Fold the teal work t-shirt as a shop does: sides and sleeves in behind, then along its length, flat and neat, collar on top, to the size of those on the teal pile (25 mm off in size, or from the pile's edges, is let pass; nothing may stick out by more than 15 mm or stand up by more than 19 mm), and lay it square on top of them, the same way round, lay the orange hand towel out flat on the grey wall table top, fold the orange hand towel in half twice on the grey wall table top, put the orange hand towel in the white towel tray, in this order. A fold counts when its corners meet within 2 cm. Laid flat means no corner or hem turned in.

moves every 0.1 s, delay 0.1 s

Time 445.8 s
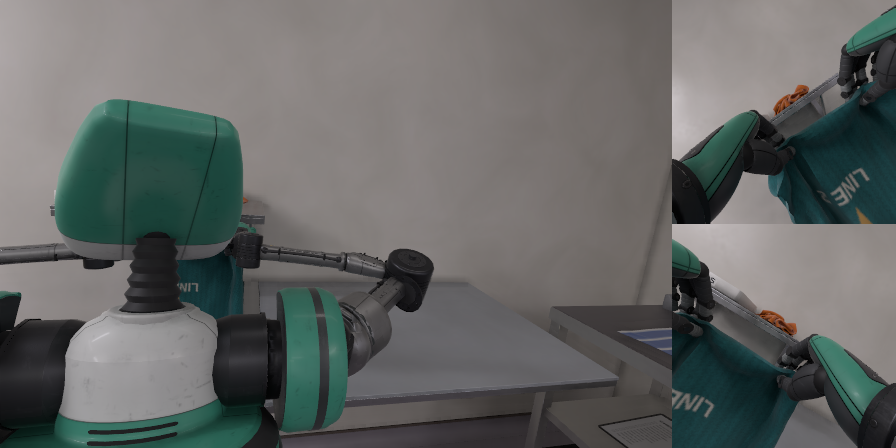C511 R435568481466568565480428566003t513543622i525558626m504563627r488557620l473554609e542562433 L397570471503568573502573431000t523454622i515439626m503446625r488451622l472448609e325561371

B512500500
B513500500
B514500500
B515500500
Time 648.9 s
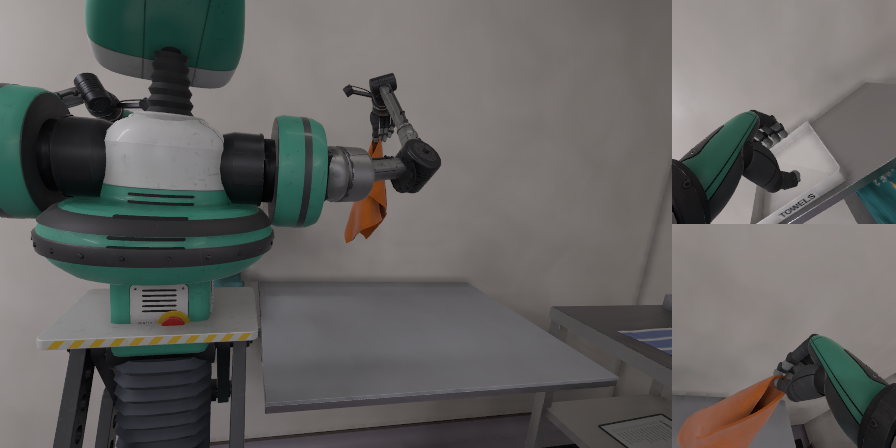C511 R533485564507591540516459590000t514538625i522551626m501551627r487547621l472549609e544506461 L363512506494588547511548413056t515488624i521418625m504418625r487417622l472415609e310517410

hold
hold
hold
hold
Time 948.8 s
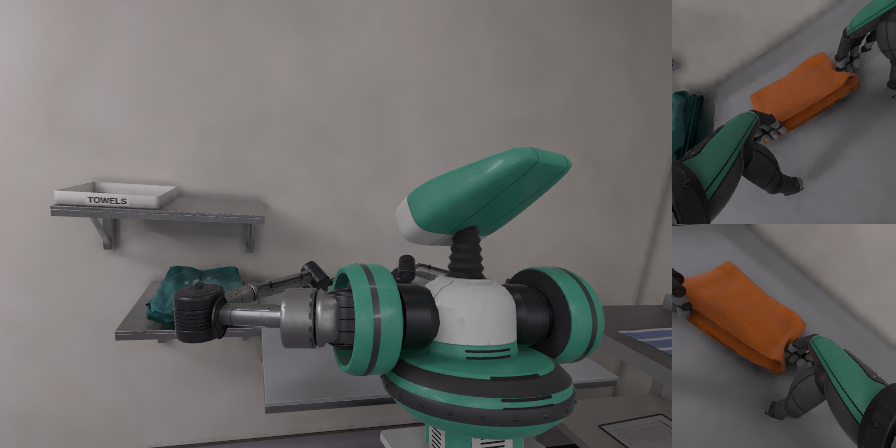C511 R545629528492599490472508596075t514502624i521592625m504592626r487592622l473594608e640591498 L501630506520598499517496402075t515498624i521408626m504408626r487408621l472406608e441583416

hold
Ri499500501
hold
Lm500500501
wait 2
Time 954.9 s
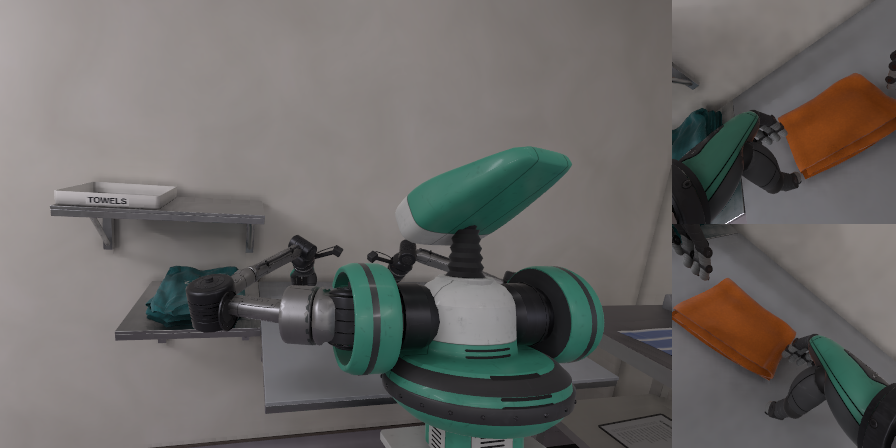C511 R544618528493599489472509596076t514502624i521592626m504592626r487592622l472594608e637587499 L490617523517599499517496402061t515491624i521415626m504415625r487414621l472412609e444582427

R488503498500500504500 L512505490t500502500i500498500m500498500r500498500l500499500
R488505497500500505500e497502501 L512507490500501498500t500504500i500496500m500496500r500496500l500497499e498498495
R489505497500500505500 L511509491t500502500i500498500m500498500r500498500
R491506498500500504500 L509508492500500499500t500503500i500497500m500497500r500497500l500497499
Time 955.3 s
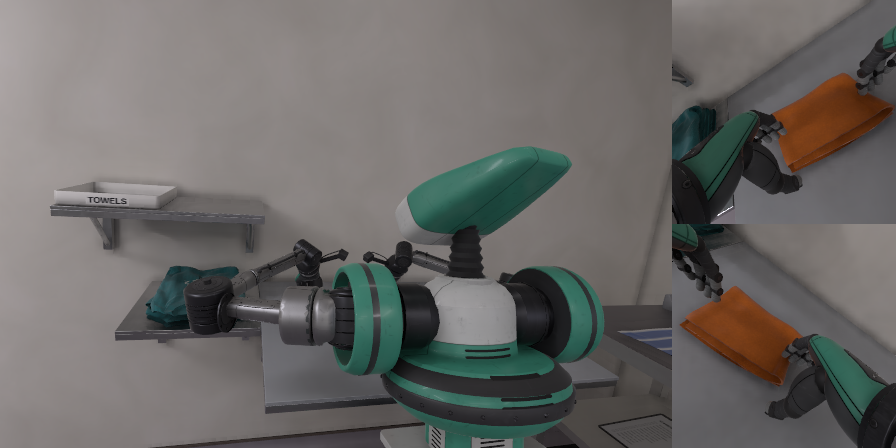C511 R539619528488599489472508596076t514502624i521592626m504592626r487592622l473594608e635588500 L495620520519598499516496401069t515495624i521411626m504411625r487411621l472410609e443582425

R492505498501500504500 L508507493500500499500l500498499
R495505498 L505505495
R497503498500500502500 L503503497
R498501500
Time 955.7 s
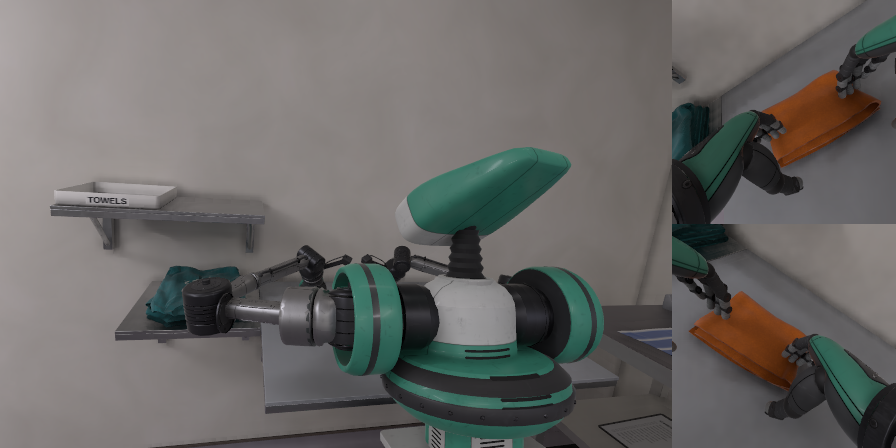C511 R535621527483598489471506596076t514502624i521592626m504592626r487592622l473594608e635590499 L498622517521598499516496401074t515498624i521409626m504408625r487408621l473408608e443583424

L501501500
R500500500
hold
hold
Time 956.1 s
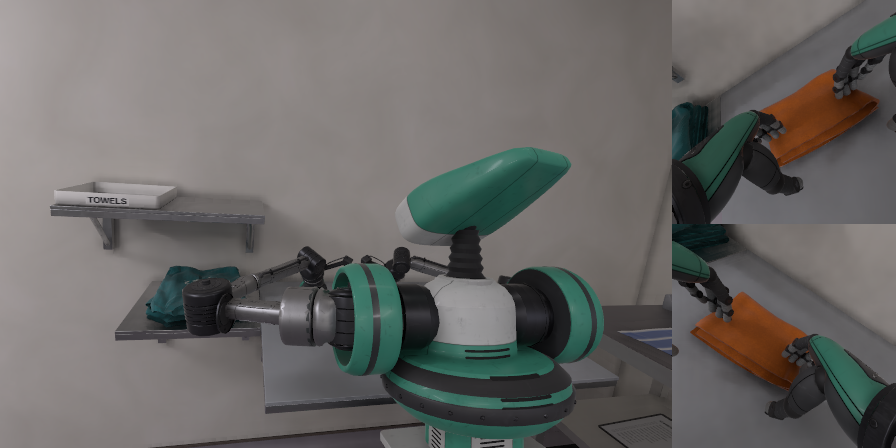C511 R535622527482598489471506596076t514502624i521592626m504592626r487592622l472594608e635590499 L498623517521598499516495401075t515498624i521408626m504408625r487408621l473409609e443583424

hold
R502500500 L502499500 B500502500
R504500501 L504499501 B500504500
R506499502 L506500502 B500507500
R508499502 L507500502 B499508500
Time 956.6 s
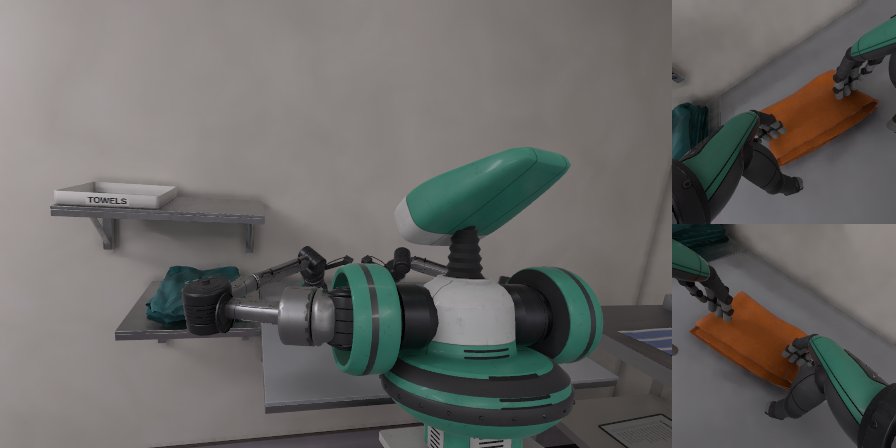C511 R535622527482598489471506596076t514502624i521592626m504592626r487592622l472594608e635590499 L499623517521598499516495401075t515498624i521408626m504408625r487408621l473409609e443583424

R510499503 L510500502 B499510499
R511500503 L512499503 B499512499
R513500504 L514499504 B499514500
R513500504 L513500504 B499515500
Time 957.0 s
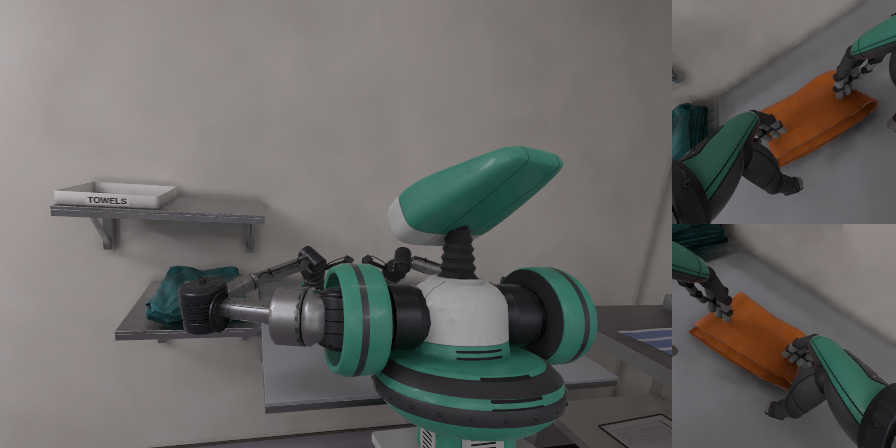C511 R535621527482598489472505596076t514502624i521592626m504592626r487592622l472594608e635590497 L499623517521598499516495401075t515498624i521408626m504408625r487408621l473409609e440584427

R514499504 L514500504 B499516500
R516500504 L516499504 B498517499
R517500505 L517500504 B498517499
R516499505 L516499504500499500500 B498517499
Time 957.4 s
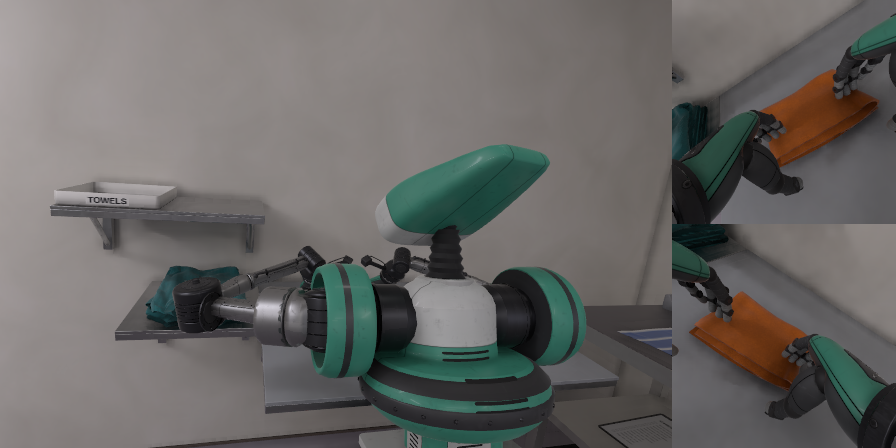C511 R535622527482598489472506596076t514502624i521592626m504592626r487592622l472594608e634591493 L499623517521598498516495401075t515498624i521408626m504408625r487408621l473409609e436585430

R515499505500499500500 L516499504 B499517500
R515501505 L515500504 B498516500
R514500504 L514499504 B499515499
R514500504 L514499504 B498514499
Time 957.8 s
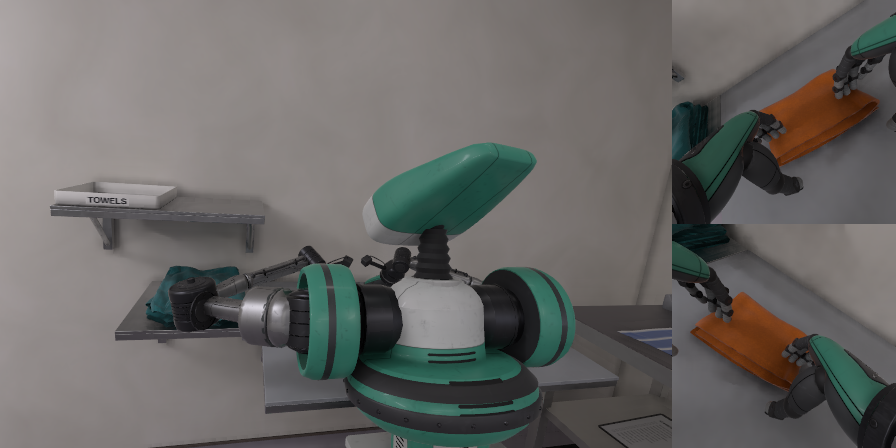C511 R535622527482598489471506595076t514502624i521592626m504592626r487592622l473594608e633590489 L498623517521598498516495401075t515498624i521408626m504408625r487408621l473409609e433586433

R513499503e509495496 L513499503 B499513500
R511500503 L510500503 B499512500
R508499502 L509499502 B499510500
R507500502 L507500502 B499508499
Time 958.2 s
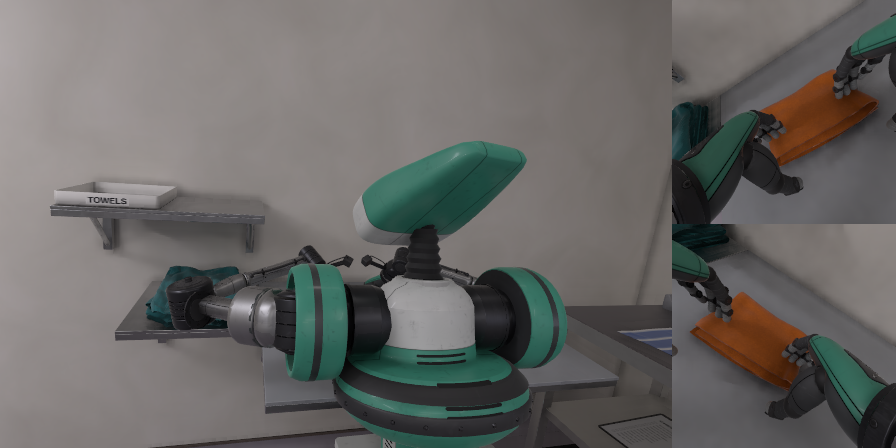C511 R535621527482598489471506596076t514502624i521592626m504592626r487592622l473594608e632589485 L498623517520598499516495401075t515498624i521408626m504408625r487408621l473409609e430587436

R505499501 L505500501 B500505500
hold
L501500501
L501500500
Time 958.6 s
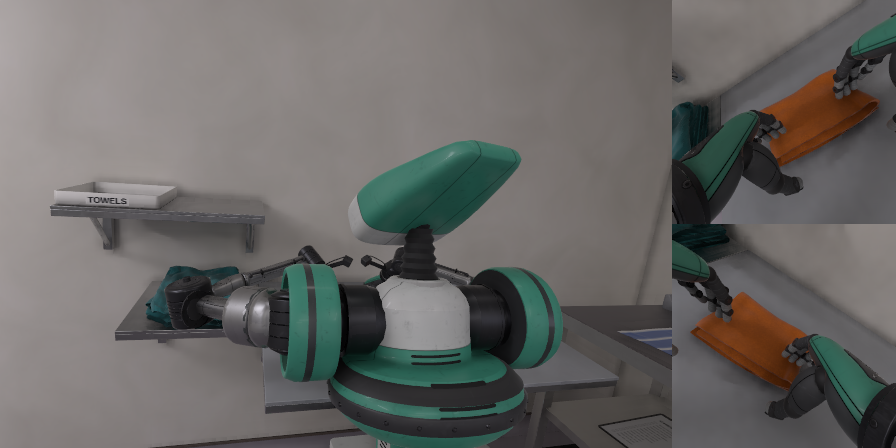C511 R535622527482598489471506596076t514502624i521592626m504592626r487592622l473594608e632589484 L498623517521598499516495401075t515498624i521408626m504408625r487408621l473409609e429587437

hold
hold
R500500500
hold
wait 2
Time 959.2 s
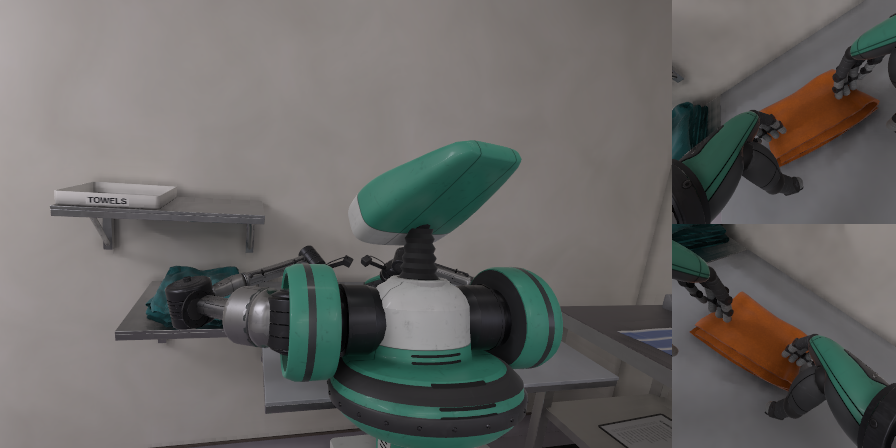C511 R535622527482598489471506596076t514502624i521592626m504592626r487592622l473594608e632589484 L498623517521598499516495401075t515498624i521408626m504408625r487408621l473409609e429587437

R499502500 L500503501
R499505501501500500500 L499507502
R499508501 L500510501500501499500
R500509501 L500510500
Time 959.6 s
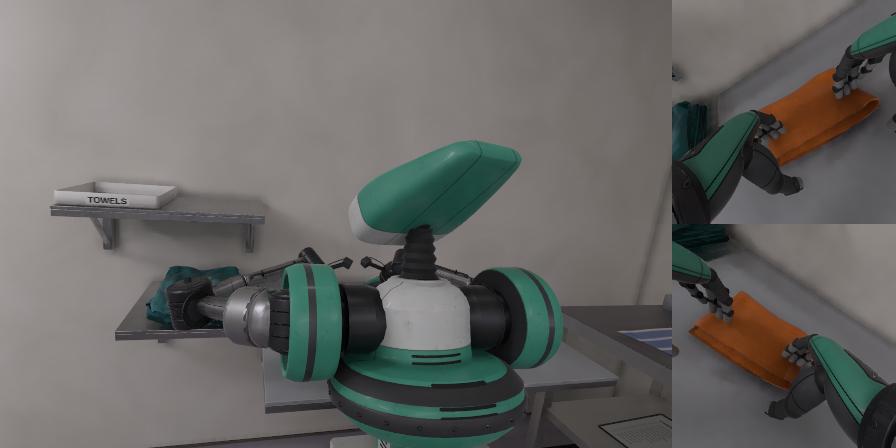C511 R535623527482598490471505596076t514502624i521592626m504592626r487592622l472594608e631590484 L498625518521598498516495401075t515498624i521408626m504408625r487408621l473409609e429588437

R500508500 L500509500
R500507499 L500507500
R500505499 L500504500
R500504500 L500503500
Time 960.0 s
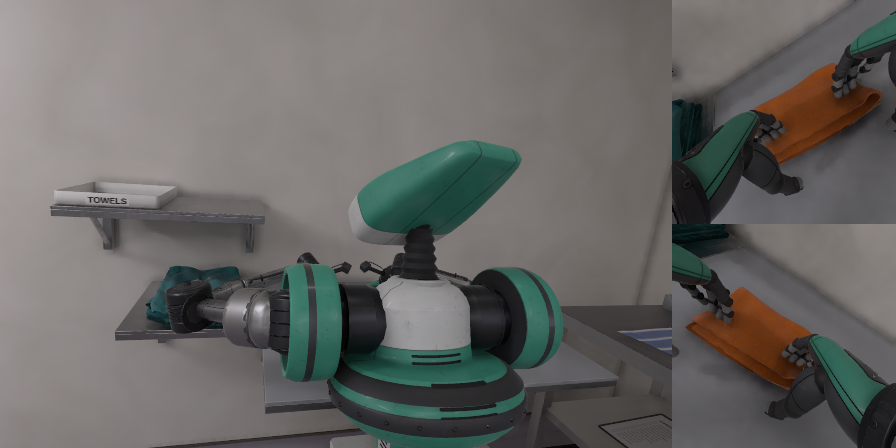C511 R535626527482598490471505596076t514502624i521592626m504592626r487592622l472594608e632591483 L498628518521598498515495401075t515498624i521408626m504408625r487408621l473409609e429590436

R500502500i500499500 L500502500
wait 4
Rm500500499
Lm501500500r500500501 B499500500
B497500500
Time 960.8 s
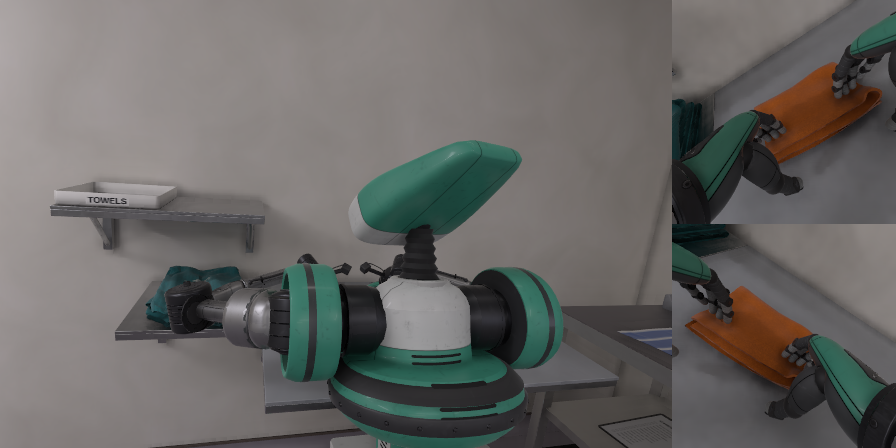C511 R535627527482598490471504596075t514502624i521592626m504592625r487592622l472594608e632591483 L498629518521598499515495401075t515498624i521408626m504408625r487408621l473409609e429590436

Rr500501500 B495500500
Rm500500501 B494500500
Lm500501501 B493500500
Rr500499500 Lr500501500 B492500500
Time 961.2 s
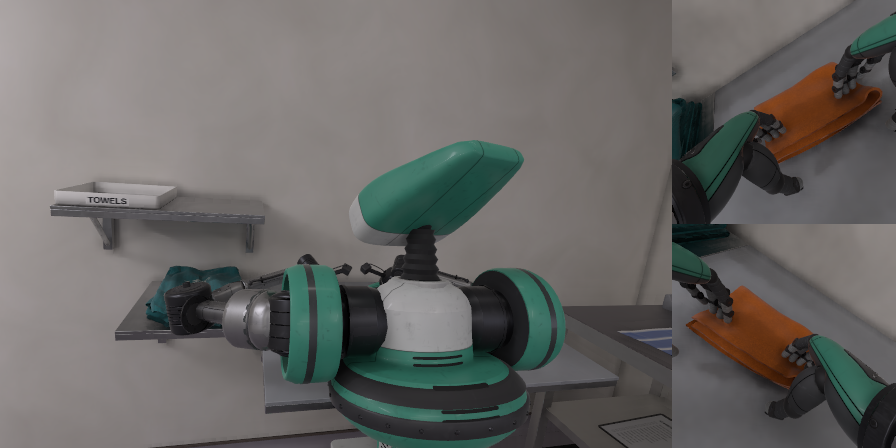C511 R535627526482598490471504596076t514502624i521592626m504592625r487593621l472594608e632591482 L499629516521598499515495401075t515498624i521408626m505408625r488407622l473409609e430590435

B491500500
Lr500501499 B490500500
B489500500
Lm499501500 B489500500
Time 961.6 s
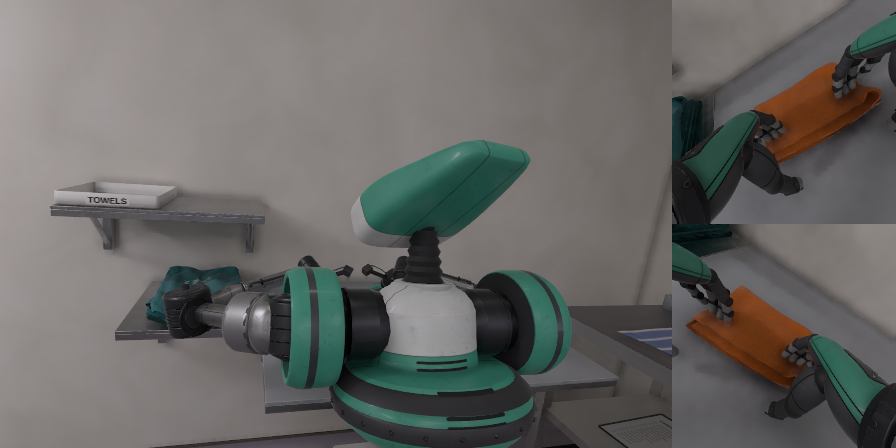C511 R536627523482598490471504596076t514502624i521592626m504593625r488593621l473594608e633591478 L499629513521598499515495401075t515498624i521408626m504408626r488408622l473409609e430590431

Rm500499500 B489500500
B489500500
Rr500499500 B489500500
Lm500501499 B490500500
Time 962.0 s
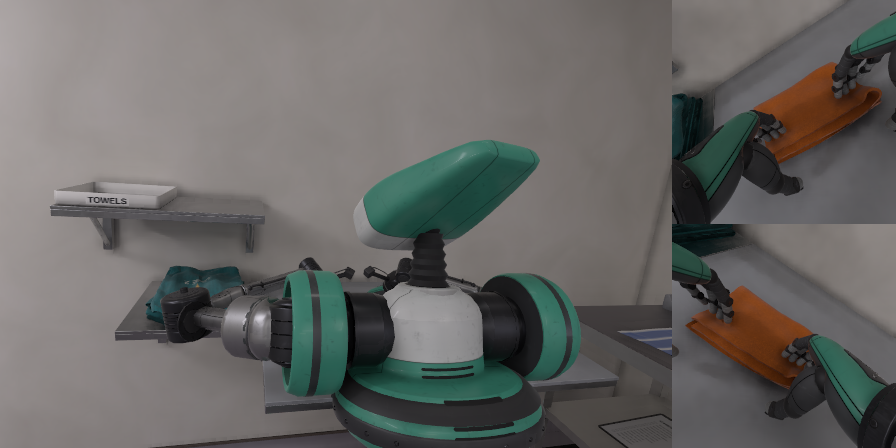C511 R537627518482598490471505596076t514502624i521592626m504592625r488593621l473594608e634591474 L500629508521598499515495401075t515498624i521408626m504408626r488408621l473409609e431590427

Rr500498501 B490500500
Rm500499500 B491500500
Lr499500501 B492500500
Rr500499500 B494500500
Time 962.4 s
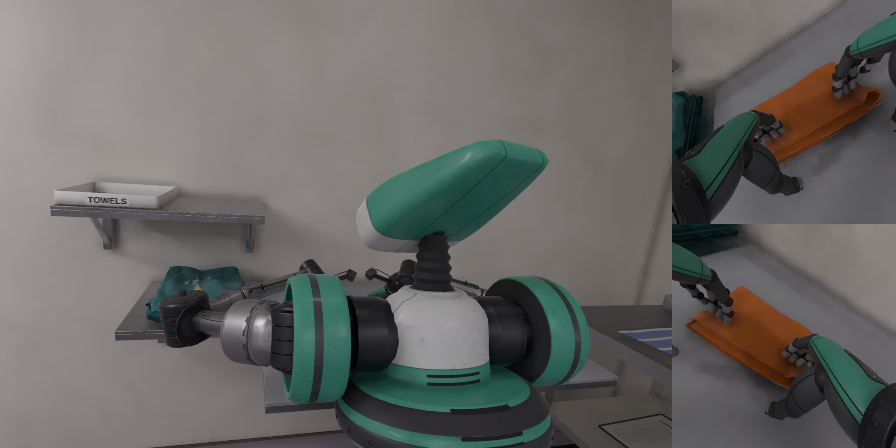C511 R538627514482598490471505596075t514502624i521592626m504592625r488592622l473594608e635591470 L501629504521598499515495401075t515498624i521408626m504408625r488408621l473409609e432590423

B495500500
Lm500501501r500501500
Rm499499501 B498500500
hold
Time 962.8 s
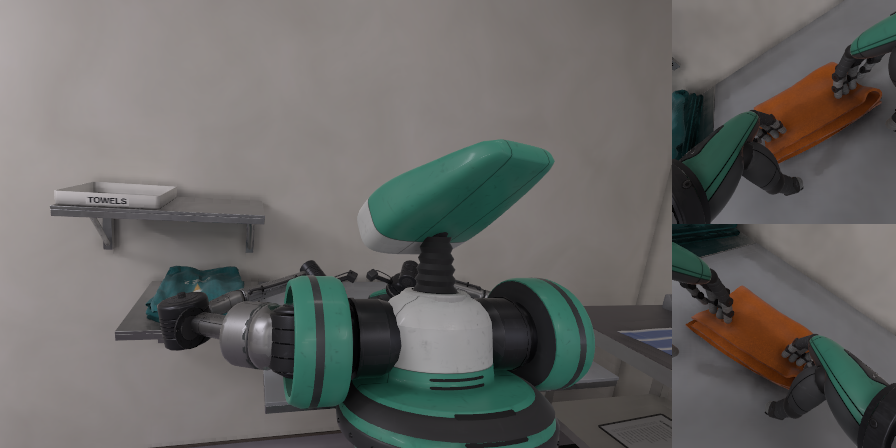C511 R538627512482598490471504596075t514502624i521592626m504592625r488592622l473594608e635591468 L502629502521598499515495401075t515498624i521408626m504408625r487408622l473409609e433590421

B498500500
Rm500499500 B497500500
B495500500
B494500500
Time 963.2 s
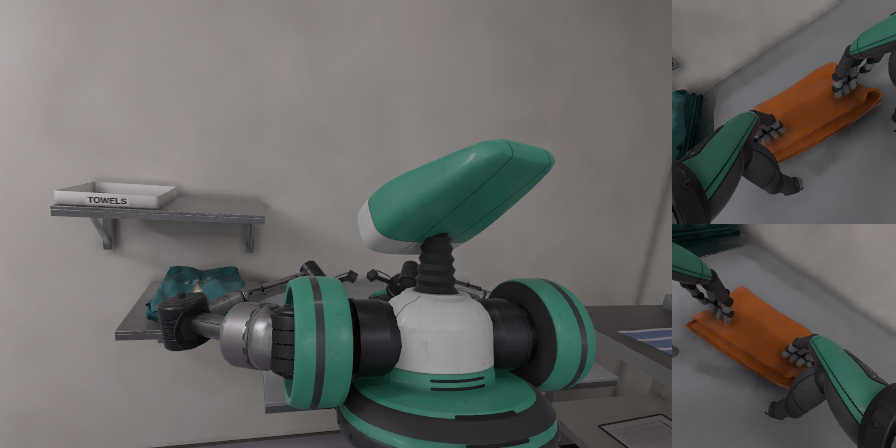C511 R538627512482598490471504596075t514502624i521592626m504592626r488592622l472594608e635591467 L502629502521598499515495401075t515498624i521408626m504408626r487408622l473409609e433590420

B493500500
Rr500500499 B492500500
B490500499
B489500499
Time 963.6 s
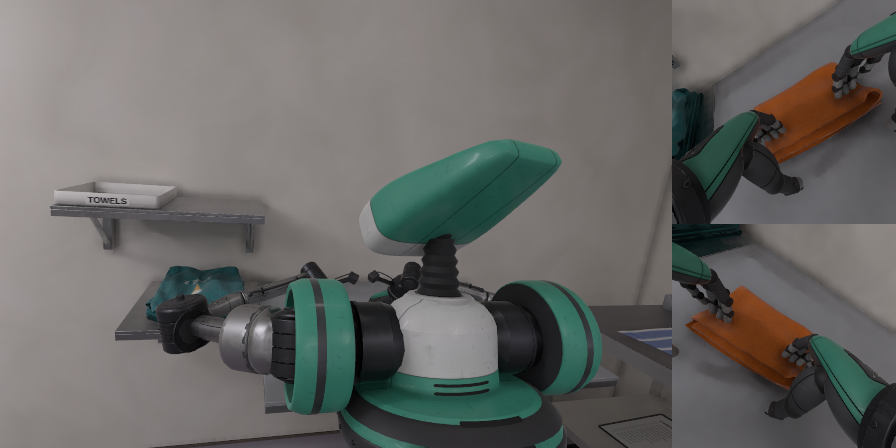C511 R539627509482598490471504596075t514502624i521592626m504592626r488592622l472594608e636591465 L503629499521598499515495401075t515498624i521408626m504408626r487408622l473409609e434590417

Lr501500500 B489500500
Lm500502500 B489500500
Rr500500501 L500501500 B489500500
B489500500
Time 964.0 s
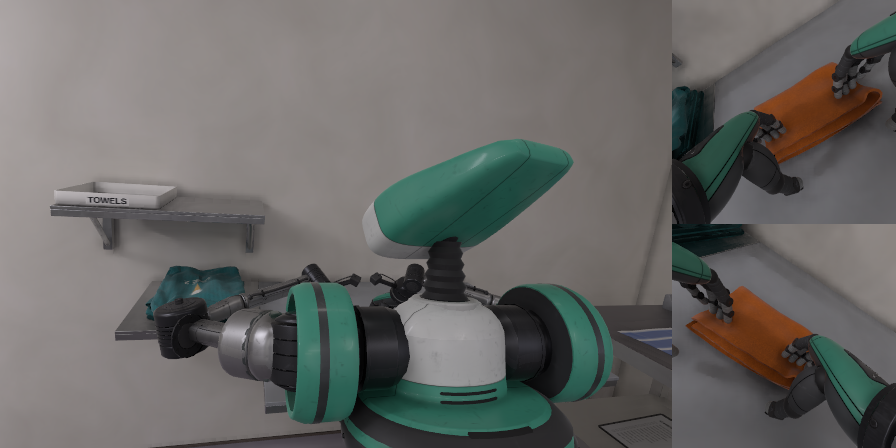C511 R540627504482598490471504596075t514502624i521592626m504592626r488592621l473594608e637591460 L504629495521598499515495401075t515498624i521408626m504408626r488408622l473409609e435590413

Rm500499499 Lm500501499 B490500500
Lr499501500 B491500500
B492500500
Lm500501500 B493500500
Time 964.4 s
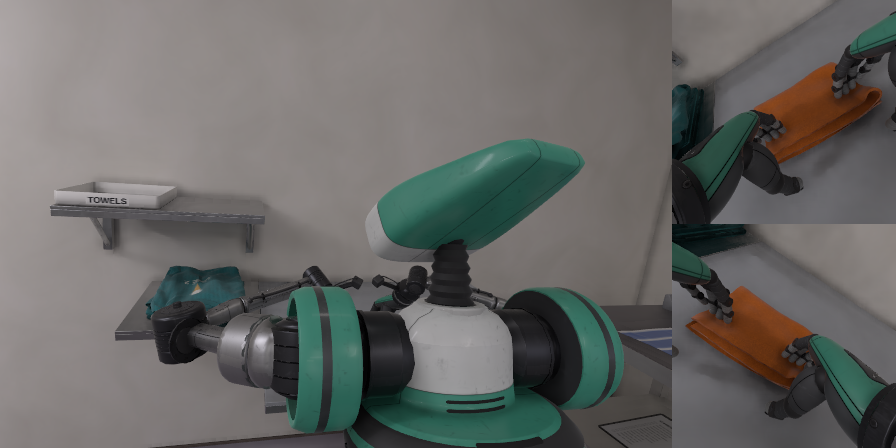C511 R541627500482598490471504596075t514502624i521592626m504592625r488593622l472594608e638591456 L505629490521598499515496401075t515498624i521408626m504409625r488408622l473409609e435590409

B494500500
Rm500499501 B495500500
Lm500501501
Rr499499500
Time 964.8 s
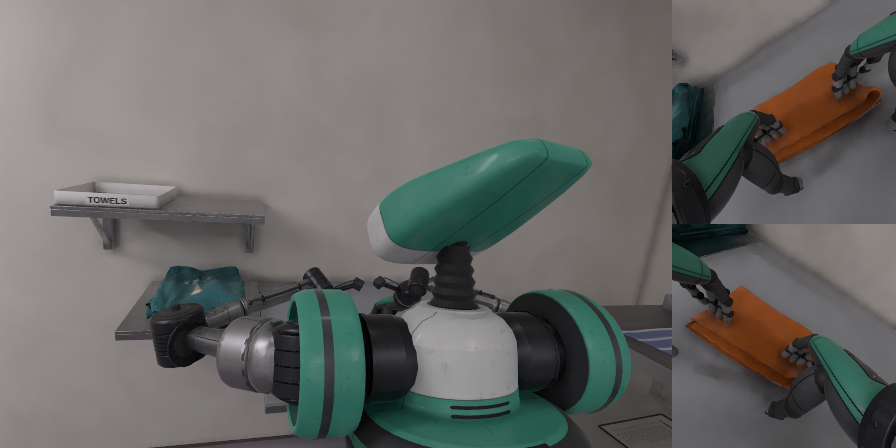C511 R542627498482598490471505596075t514502624i521592626m504592625r488593622l473594608e638591454 L505629488521598499515495401075t515498624i521408626m504409625r487408622l473409608e436590407

B499500500
Lr500500499 B497500500
Lr500499500 B496499500
B495499500
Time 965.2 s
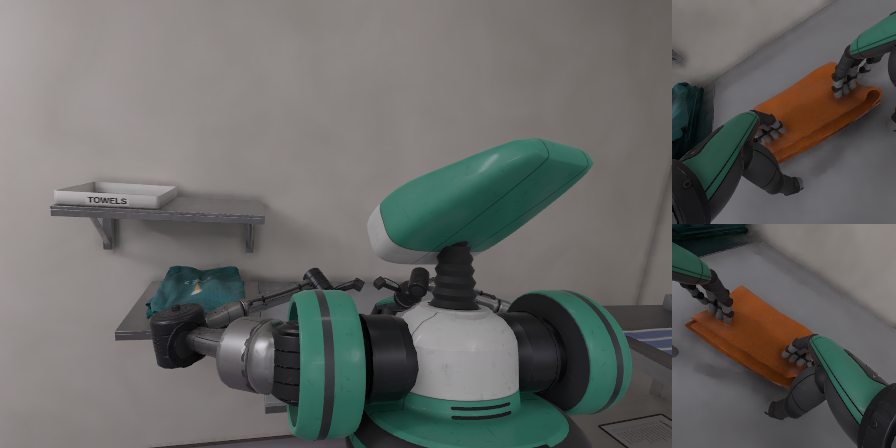C511 R542627498482598490471505596075t514502624i521591626m504591625r487592622l473594608e639591453 L505629488521598499515495401074t515498624i521408626m504409625r487408621l473409608e436590406

B493500500
Rm501500500 B492501500
Rm500501500r501500500 B491500500
Rm500501500 Lm500501500 B490500500
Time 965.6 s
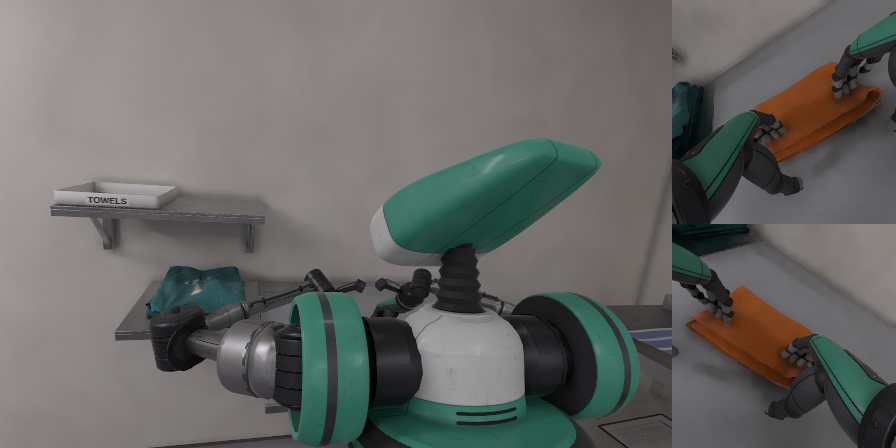C511 R542627495482598490471505596075t514502624i521591626m504592625r487592622l472594608e639591450 L506629485521598499515495401075t515498624i521408626m504408625r488407621l473409608e437590404

Rm499500500 B489500500
Rm500499500 Lm500501500 B489500500
Lm500501500 B489500500
Lr500501500 B489500500
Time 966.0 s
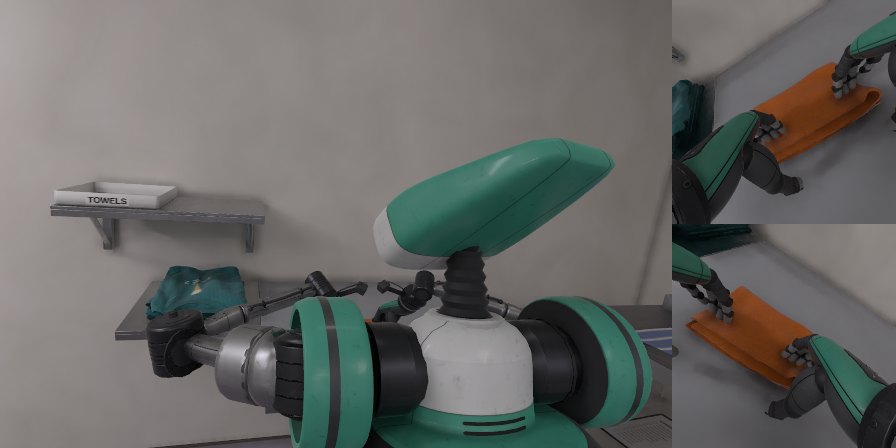C511 R543627491482598490471504596076t514502624i521592626m504592625r488593622l472594608e640591446 L507629481521598499515495401075t515498624i521408626m504408625r488407621l473409608e438590399

Lm500501500 B490500500
Rr499499500 Lm500501500 B490500500
Lm500501500 B491500500
Lm500500499 B492500500
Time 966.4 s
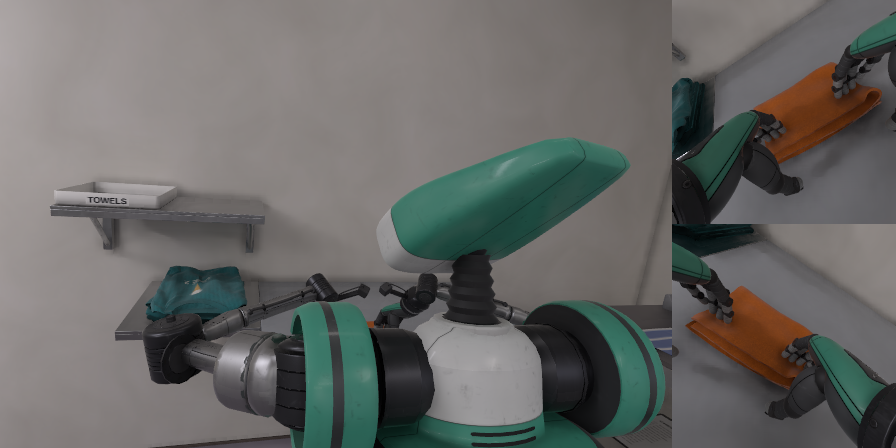C511 R544627487482598490471504596075t514502624i521592626m504592625r488593622l473594608e641591442 L508629477521598499515495401075t515498624i521408626m504409625r488408621l473408608e439590395

Lm500500499 B494500500
Lm500500501 B495500500
Lm500500501 B496500500
Rm499499500
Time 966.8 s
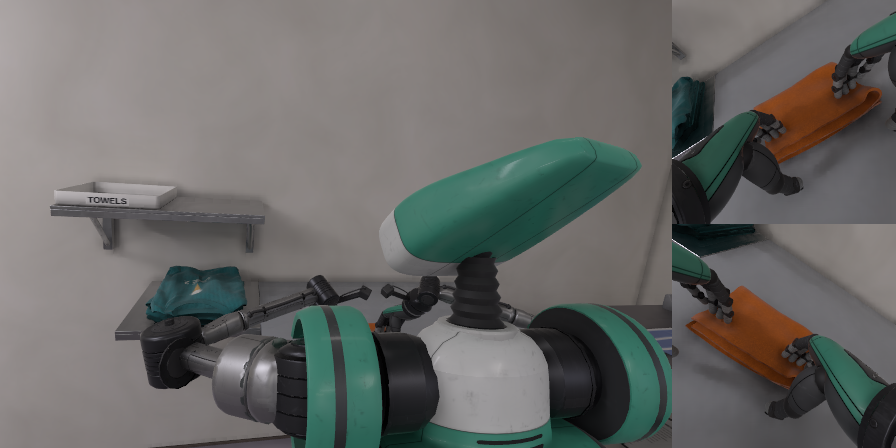C511 R545627484482598490471504596075t514502624i521592626m504592625r487592621l473594608e642591440 L508629474521598499515495401075t515498624i521408626m504408625r488408621l473408608e439590393

Lm500501500
B499500500
Rm500499501 B497500500
B495499500
